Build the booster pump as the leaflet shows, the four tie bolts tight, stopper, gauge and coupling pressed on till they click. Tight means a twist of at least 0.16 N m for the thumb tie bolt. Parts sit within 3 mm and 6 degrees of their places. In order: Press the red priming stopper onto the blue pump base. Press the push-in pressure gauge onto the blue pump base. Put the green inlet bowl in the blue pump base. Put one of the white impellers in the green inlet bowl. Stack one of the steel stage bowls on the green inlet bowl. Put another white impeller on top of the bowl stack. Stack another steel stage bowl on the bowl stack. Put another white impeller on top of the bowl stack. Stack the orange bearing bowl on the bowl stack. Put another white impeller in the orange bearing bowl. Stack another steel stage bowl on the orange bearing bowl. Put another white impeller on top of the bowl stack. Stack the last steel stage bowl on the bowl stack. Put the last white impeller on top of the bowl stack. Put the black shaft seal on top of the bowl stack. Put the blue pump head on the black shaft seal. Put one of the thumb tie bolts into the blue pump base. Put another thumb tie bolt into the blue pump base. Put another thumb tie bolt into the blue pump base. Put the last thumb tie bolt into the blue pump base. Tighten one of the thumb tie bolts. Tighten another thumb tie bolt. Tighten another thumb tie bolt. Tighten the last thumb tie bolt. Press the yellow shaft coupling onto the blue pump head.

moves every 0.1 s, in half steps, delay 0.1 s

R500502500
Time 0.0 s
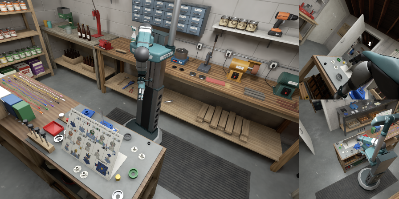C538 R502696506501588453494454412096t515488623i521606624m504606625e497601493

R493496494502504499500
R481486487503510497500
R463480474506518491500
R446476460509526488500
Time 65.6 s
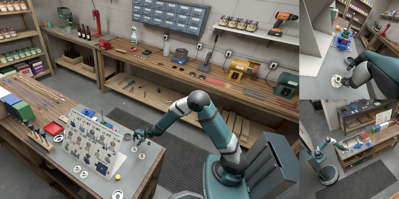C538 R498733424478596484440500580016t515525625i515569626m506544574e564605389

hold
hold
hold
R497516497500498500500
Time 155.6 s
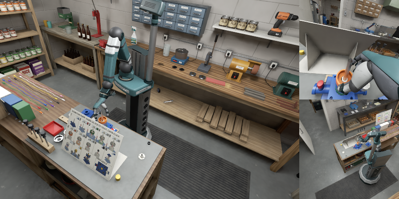C538 R433709459529588463422499438044t515506624i515587626m506543574e451586534

R497466503502500500500
R486456523503502503500t500511500i500490500
R466464555507504506500t500509500i500488500
R446482575512506509500t500509500i500494500
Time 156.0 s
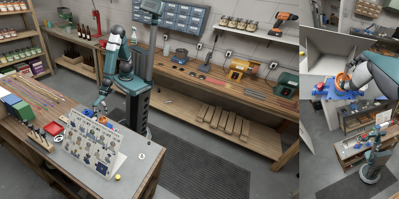C538 R432703461528589464422499438029t515516624i515578626m506543574e453583541

R429496577516506512500t500502500i500494500
R414506555517506513500t500503500
R398510520517504513500i500494499
R396524489516500510500t500507499i500492498m500500498
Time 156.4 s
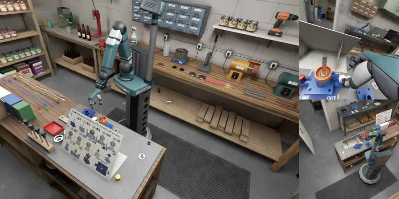C538 R419701475519594471419499441019t515523625i516569626m506543574e453580551

R402548472514496510500t500502500i499500500m500501501
R422574473511496507500
R447596481507498504500
R469608490503498503500t500499500
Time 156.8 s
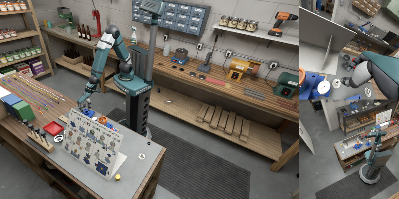C538 R400710471514597482420500440014t515526624i515567625m507544574e442586539

R484614496
R492600500
R496576501
R500548502
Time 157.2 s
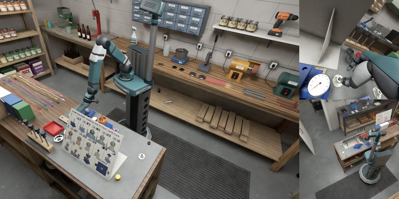C538 R396731469513598484420501440016t515526624i515568626m506544574e429599523

R500524502
hold
hold
hold
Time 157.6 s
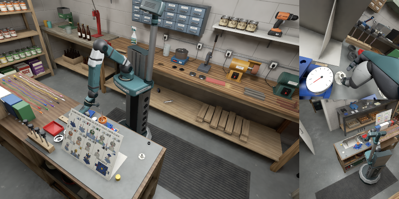C538 R396737469513598483420500440016t515526624i515568626m506544574e426604520

R502514499
R503526495
R503532495
R503528495
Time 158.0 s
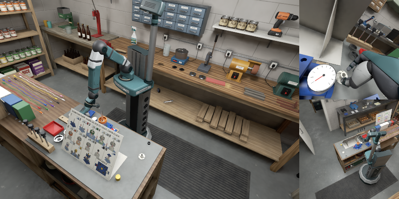C538 R396741469513598483420500440016t515526624i515568626m506544574e425606518

R503518497
hold
hold
R501502502500500500500
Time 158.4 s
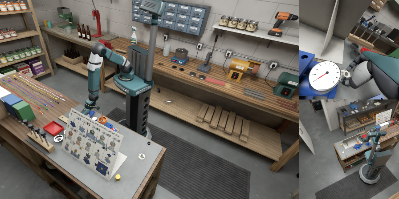C538 R396743468513598483420500439016t515526624i515568626m506544574e424609516

Rt500505500i501493500
R500502500
Rt500505500i501493500
Rt500502500i500498500
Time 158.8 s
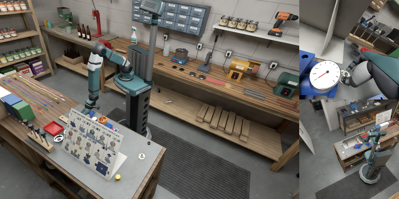C538 R397743468513598483420500439010t515529625i516563626m506544574e424609516

Rt500503499i500495498m500500499
Rt500504499m500500497
Rt500506499i501494499
R500504502496504499500m500500497
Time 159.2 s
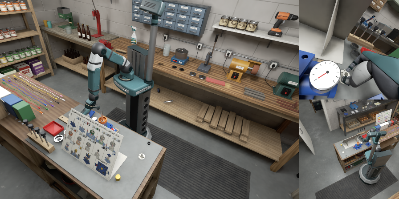C538 R397743468513598483420500439009t515529625i515561625m507544573e424609516

R500504502493510496500t500505499m500500497
R500504502487518493500m500500497
R499504504484522490500
R499506504482524489500
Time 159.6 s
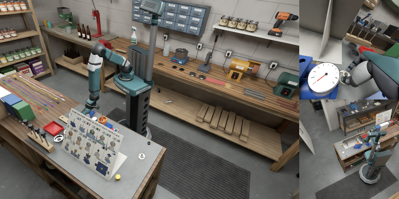C538 R397744468515596475415499447009t515529625i516561626m507544569e424609516

R499506504482524489500
R499506506480524491500
R499506506478522490500
R501506504477520492500
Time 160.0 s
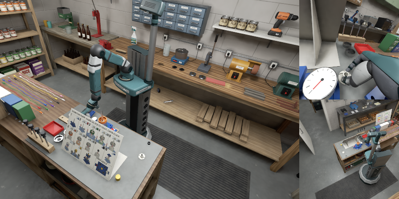C538 R396744469516590459407500462009t515529625i516561626m507544569e422612515

R501506504479518493500
R501506504483514494500
R500504502486510497500
hold
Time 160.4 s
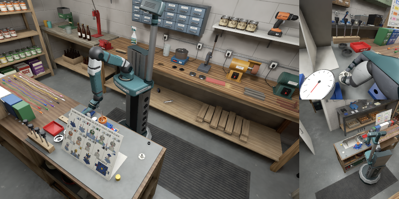C538 R397744469515583446403500474009t515529625i516561626m507544569e420615513

hold
hold
R500482500t502509498i501491497m500500499
R500458500m500500497
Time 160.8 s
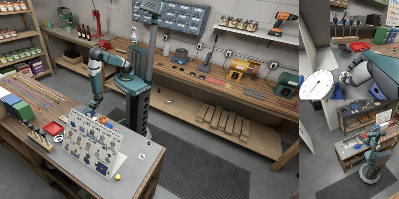C538 R397744469514581444403500475009t515529625i516561626m507544569e420616513

R500432500t502510498i501491497
R502414500t501509498m500500497
R507404498500498500500m500500497
R516400496502496500500
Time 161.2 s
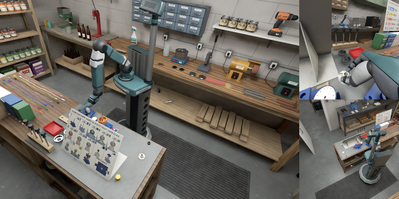C538 R397728469514581444403500475008t516529625i515561626m507544565e426604520

R525402492504492501500
R533406490504490501500
R545412486504486501500
R556418483506482501500
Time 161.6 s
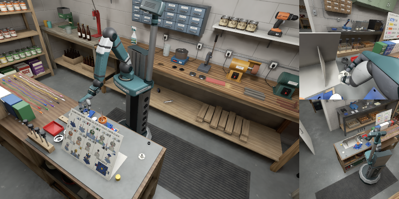C538 R402707467517583446405499469008t516529625i515561626m507544563e440588536

R567426478506478501500
R574434475508476502500
R581440473508474502500
R583444471507472504500
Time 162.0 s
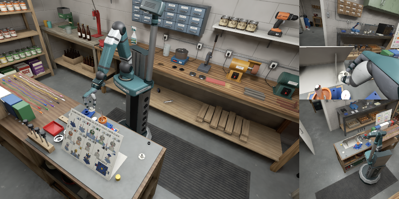C538 R416691464523586454411500455008t516529625i515561626m507544563e453581550

R583456473507472504500
R578474476505474503500
R552504482504484501500
R525530490
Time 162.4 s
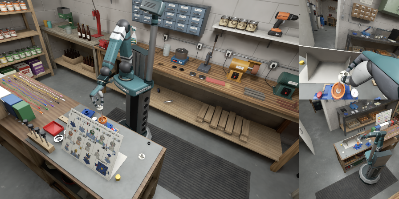C538 R432683460528588462421499439008t516529625i515561626m507544563e460579559

R510528494500498500500
hold
hold
hold
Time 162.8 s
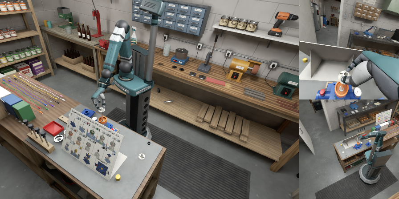C538 R434687459529588463422500437008t516529625i515561626m507544563e459579556

hold
R498504500
R496506499
R496508499
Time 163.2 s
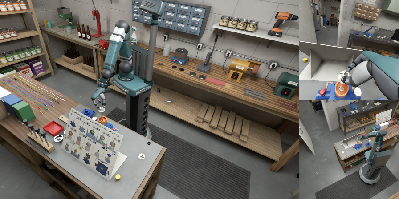C538 R434687459529588463422500438008t516529625i515561626m507544563e459579555

R498512500
R500514502
R500514502
R500514500
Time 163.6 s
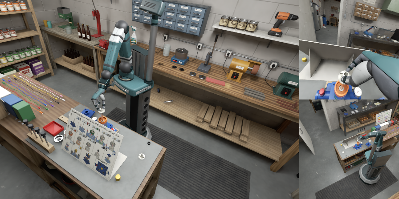C538 R433689459529588463422500438008t516529625i515561626m507544563e458579554

R500514500
R500514500
R500510500
hold
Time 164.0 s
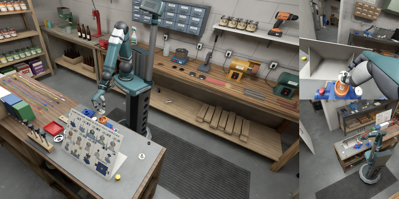C538 R433692459529588463422500438008t516529625i515561626m507544563e457580551

hold
R500526500
R500552500
R500572500t500510497m500501499
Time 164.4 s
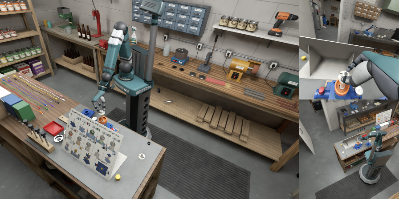C538 R433695459529588463422500438008t516530625i515561626m507544563e457580549

R500576500
R500564502
R500546500
R500530502
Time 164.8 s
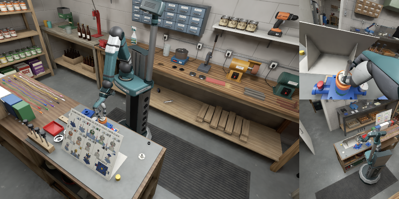C538 R433709459529588463422500438009t515530624i515561626m507545563e452585536

R500520502
hold
hold
hold
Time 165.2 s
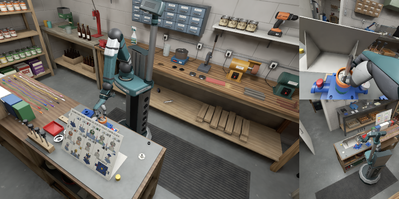C538 R433712459529588463422500438008t515530624i515561626m507545563e450588532

R500502500t500504499i501495499
Rt500499500i500499500
Rt500498500i500502500
Rt500496500i499504500
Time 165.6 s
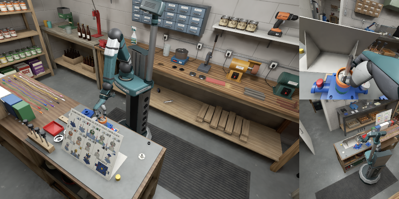C538 R433712459529588463422500438010t515529624i515562626m507545563e450588531

Rt500496500
Rt500498500i500504500m500500501
Rt500501500i500502499m500499505
Rm500500504
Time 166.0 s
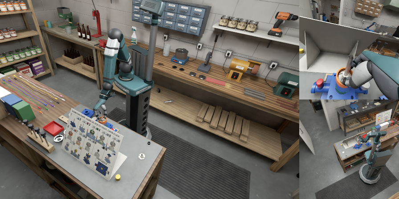C538 R433712459529588463422500438016t515526624i515567626m507545563e450588532

R500494500t500501500m500501503
R500480500m499501503
R500470500m500497505
R500470500m500498505
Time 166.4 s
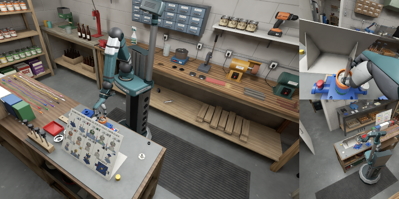C538 R433709459529588463422500438015t515527624i515567625m506545568e451586534

R500478500m500499504
Ri500499500
Rm500500502
hold
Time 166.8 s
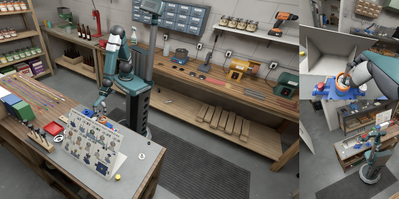C538 R433705459529588463422500438014t515527624i515567625m507543573e453584539

hold
R485496509500506500500t500488500i500512500
R469492519499512498500t500477500i500523500
R442506533497520497500t500479500i500521500
R421526546496526499500
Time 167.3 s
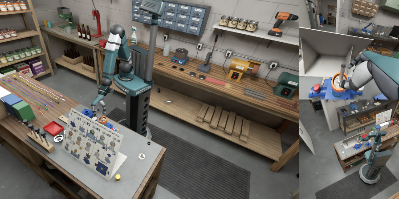C538 R429704461528588461418500442037t515512625i515583626m507543574e452583540

R406538553496530499500
R402542556496532499500
R398542553494534499500
R396542544494532499500
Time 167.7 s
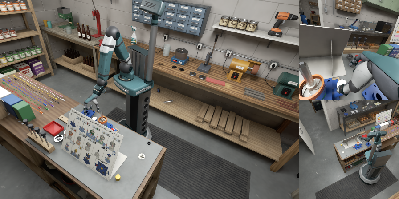C538 R410711471519586453408500461048t515503624i515590625m507543574e444586538

R394546527494530499500
R393550508494526499500
R395550482494520500500
R403550459494514500500
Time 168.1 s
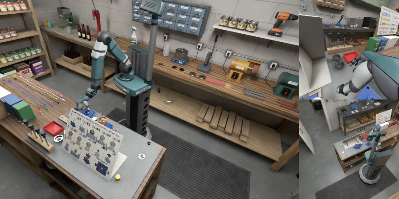C538 R389720474511583446402500481049t515503624i515590625m507543574e430594532

R416546440494508500500
R426544424494504500500
R435540414494500500500
R440538411494500500500
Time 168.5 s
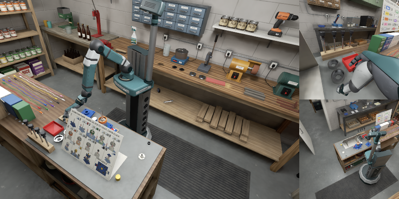C538 R372729459509581442401500485049t515503624i515590625m507543574e419607522

R444538412494500499500
R448536417494500499500
R462536439
R476532463
